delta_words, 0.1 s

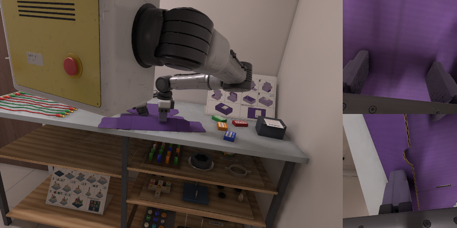R -6 362 908, 0 100 0, -10 0 100, 0. L -101 395 1002, 33 94 4, 11 0 -99, 86. Base. Camera 415, 3 34 94, 99 -10 0

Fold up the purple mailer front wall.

R down 17 away 10 tipaway 0 open 1 L down 10 near 3 tipaway 0 open 1 B500500500
